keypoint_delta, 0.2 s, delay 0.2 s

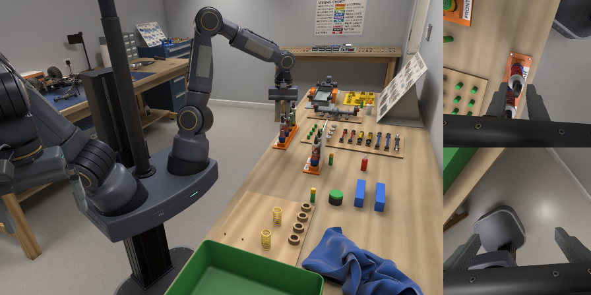R -345 334 427, 1 100 0, -92 1 -40, 110. L 220 448 1131, 0 100 0, -96 0 28, 27. Base. Camera 589, -3 45 89, 100 7 0

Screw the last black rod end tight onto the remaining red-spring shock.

R500500500 L501500500504500463493500539 B500500500
